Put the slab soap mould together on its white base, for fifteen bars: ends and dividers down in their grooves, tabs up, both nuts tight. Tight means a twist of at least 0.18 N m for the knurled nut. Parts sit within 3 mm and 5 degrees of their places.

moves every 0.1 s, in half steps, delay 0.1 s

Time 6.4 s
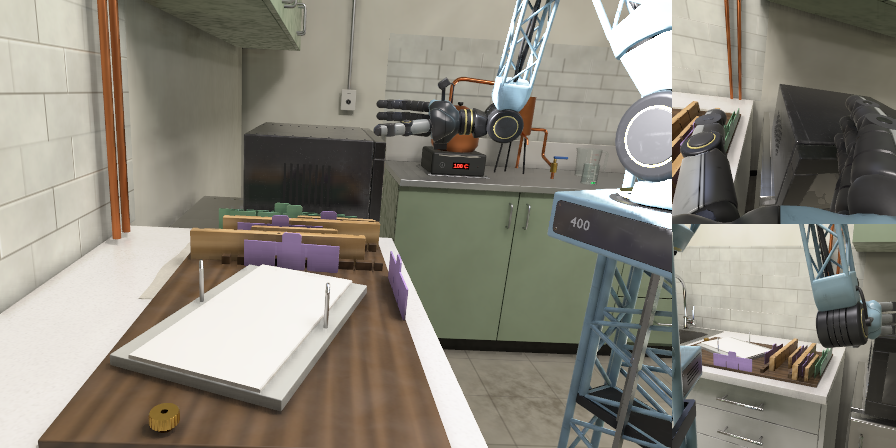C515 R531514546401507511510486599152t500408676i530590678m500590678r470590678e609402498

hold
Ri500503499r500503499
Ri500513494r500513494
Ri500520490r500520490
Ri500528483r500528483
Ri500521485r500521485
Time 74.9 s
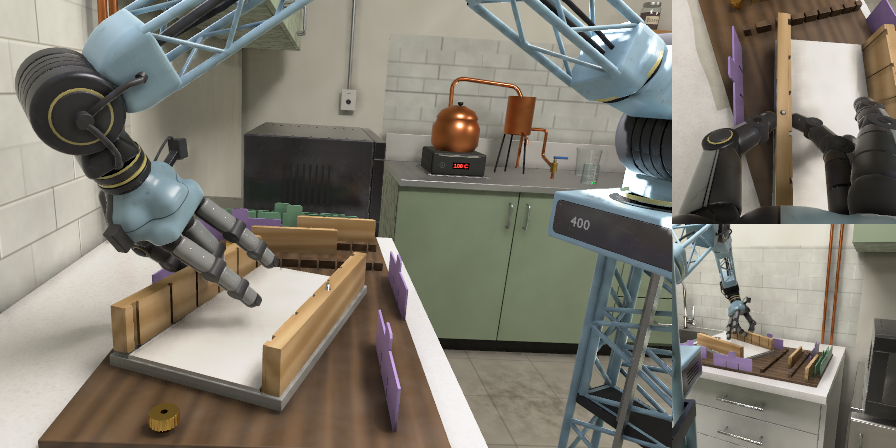C515 R457559403526580554593494465013t500480675i530599675m500517678r470599675e530446408

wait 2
R500502500t500517493m500471486
Rt500506498m500489496
Rt500499500m500500501
Rm500501500
Rt500499500
Rt500499500m500500499
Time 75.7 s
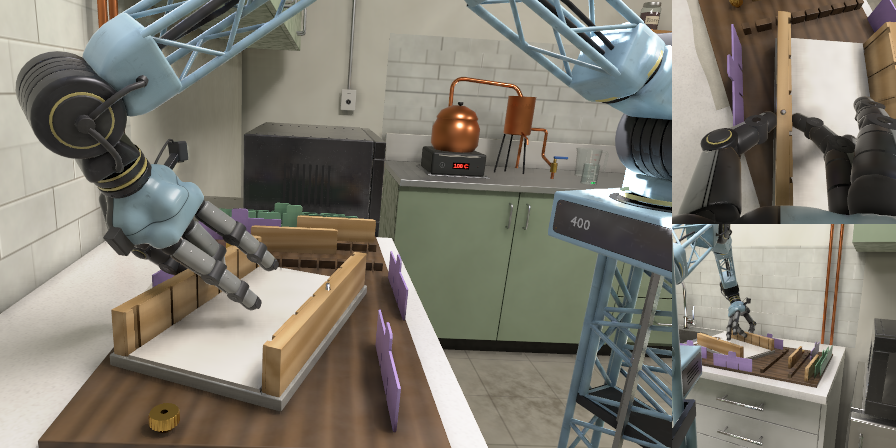C515 R457559403526580554593494465017t500479675i530599675m500519679r470599675e529446408

Rt500497500m500502499
Rt500493500i500508495m500507499r500509495
Rt500492500i500514491m500508500r500514491
Rt500495500i500519487m500505500r500514491
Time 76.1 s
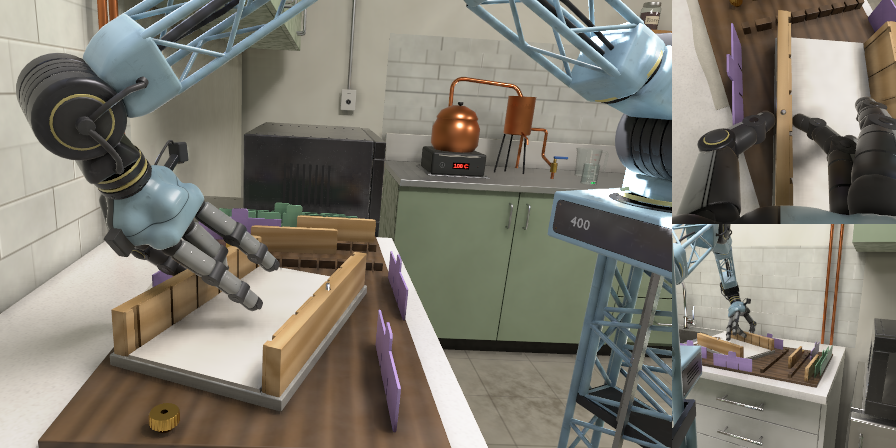C515 R457560403526580554593494465026t500474676i530603673m500523678r470603673e529446408

R500496500t500499500i500516489r500513491
R500478500i500512491r500513490
R502458503500502500500i500507494m500498500r500510491
R509444520497510502500t500504500m500496500
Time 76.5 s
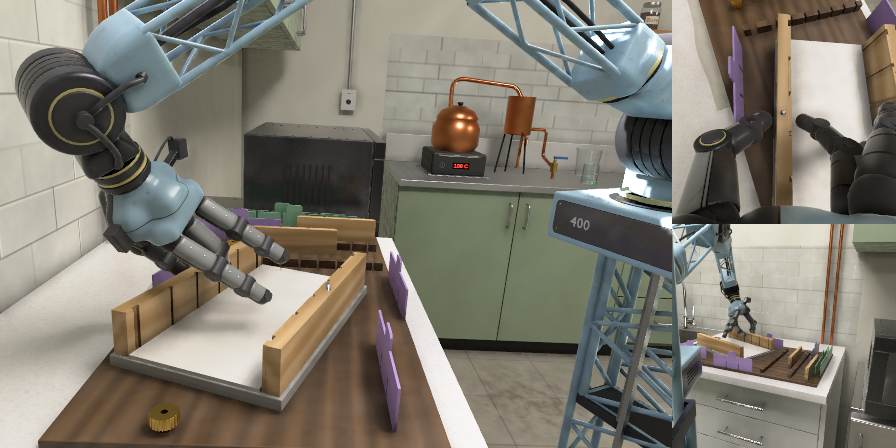C515 R457557403526580554593494465032t500472676i530623659m500526678r470621661e530446408

R514446541493518507500t500505499i500500499m500492498r500502498
R520466564491526511500t500500501i500502498m500499500r500504496e523446572
R525486575489532515500t500502500m500499500e520450588
R529500580489536515500t500507498i500503498m500490497r500503497e520456603
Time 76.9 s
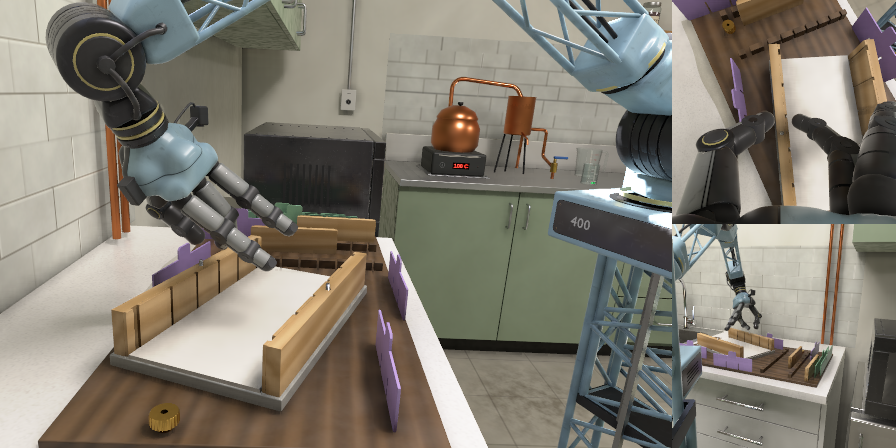C515 R460549412528584547588497453024t500474676i530620661m500522677r470620661e534436416

R527500581487536516500t500501500i500504496m500500501r500505495e527456598
R529500580487536516500t500504499i500503497m500496499r500505496
R530500582487534516500t500498501m500505502r500508493
R530500579487534516500r500505496
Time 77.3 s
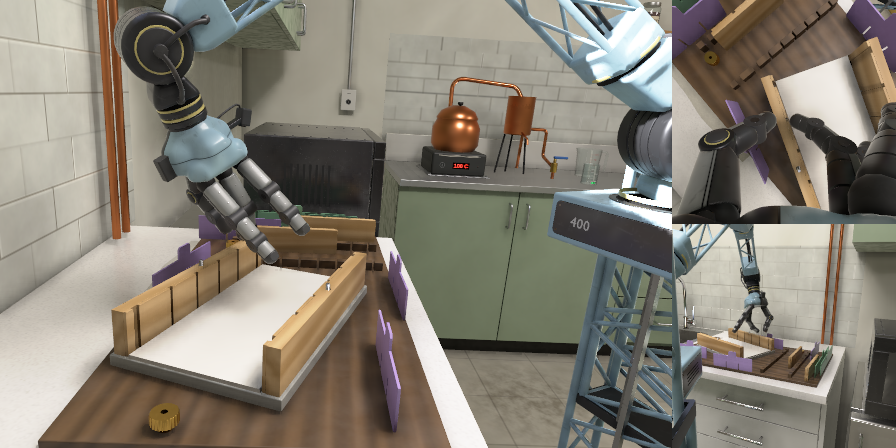C515 R466549427527590533573503432017t500478675i530624658m500518677r470620661e539427435

R530500582486534515500i500501499m500504501r500503497
R529502580486536515500
R530502582487534516500
R531502580487534516500
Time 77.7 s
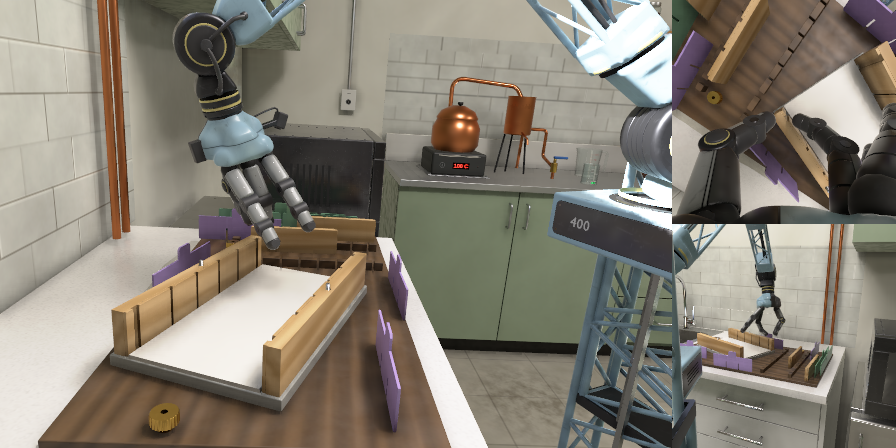C515 R472550443523595519555503416022t500476676i530625657m500522678r470624657e548419447

R529500580487534516500
R528500575489534515500
R527500571489530515500e544476557
R528500568489530515500e548480569
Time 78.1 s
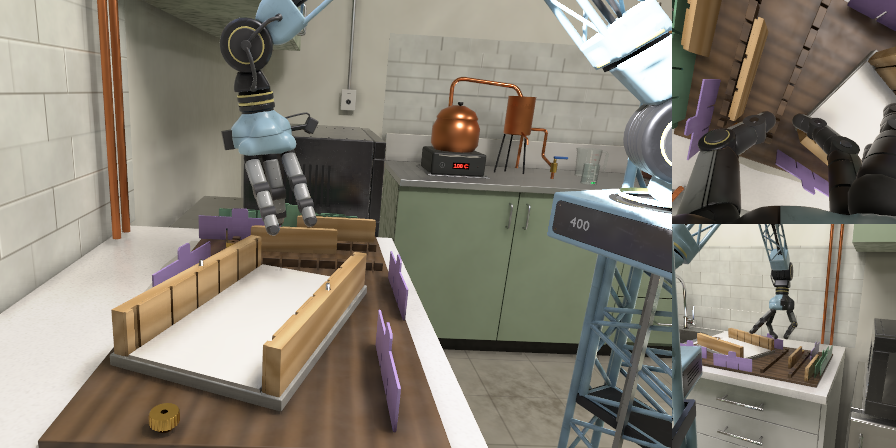C515 R477550459515599506533501406023t500476676i530625657m500522678r470625657e557412457

R527502571489530515500e549486578
R526504569490530514500e549492578
R526508565489528512500e548496576
R522518556491524511500e536504570
